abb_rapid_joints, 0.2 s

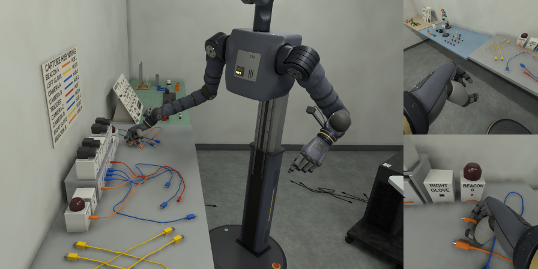R joints -24 26 21 84 25 -26 55, 376 -536 7, 44 24 -87, 48 -88 0, 0, tips 17 35 106, 19 56 107, 6 40 64, -10 38 59, -20 38 54. L joints -46 13 52 137 70 -67 8, 265 372 240, 19 -49 -85, -93 -37 0, 17, tips 15 -24 124, 15 -69 125, 6 -43 74, -10 -40 66, -22 -39 59. Torso joints 909. Base. Camera 1181 874 776, -63 -67 -40, -74 67 5
T_ROB_R: MoveAbsJ [-24.1,26.1,21.0,84.2,25.2,-25.7,54.8], vmax, fine, tool0;
T_ROB_R: g_MoveTo 0.0;
T_ROB_R: Set_thumb [16.9,34.9,105.8];
T_ROB_R: Set_index [19.1,56.1,107.4];
T_ROB_R: Set_middle [5.5,40.4,63.7];
T_ROB_R: Set_ring [-9.7,38.0,59.0];
T_ROB_R: Set_little [-20.4,37.7,53.8];
T_ROB_L: MoveAbsJ [-45.6,12.6,51.7,136.7,70.4,-67.3,8.3], vmax, fine, tool0;
T_ROB_L: g_MoveTo 17.0;
T_ROB_L: Set_thumb [15.2,-24.4,124.4];
T_ROB_L: Set_index [14.8,-69.2,125.4];
T_ROB_L: Set_middle [6.2,-43.5,73.9];
T_ROB_L: Set_ring [-9.6,-40.4,65.6];
T_ROB_L: Set_little [-21.6,-38.7,59.3];
Set_torso [908.5];
Set_base [0.0,0.0,0.0];

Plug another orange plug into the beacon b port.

T_ROB_R: MoveAbsJ [-24.9,25.1,23.0,89.4,21.4,-30.9,58.1], vmax, fine, tool0;
T_ROB_R: Set_thumb [20.7,56.4,91.8];
T_ROB_R: Set_index [23.1,35.3,92.4];
T_ROB_R: Set_middle [5.5,40.4,63.6];
T_ROB_R: Set_ring [-9.9,37.8,58.5];
T_ROB_R: Set_little [-19.6,37.7,54.3];
T_ROB_L: MoveAbsJ [-45.6,12.6,51.6,136.7,70.4,-67.3,8.3], vmax, fine, tool0;
T_ROB_L: g_MoveTo 16.5;
T_ROB_L: Set_thumb [15.1,-24.5,124.4];
T_ROB_L: Set_index [14.6,-68.7,125.3];
T_ROB_L: Set_middle [5.8,-43.3,73.7];
T_ROB_L: Set_ring [-9.7,-39.7,65.1];
T_ROB_L: Set_little [-21.4,-38.7,59.4];
Set_base [0.2,0.0,0.0];
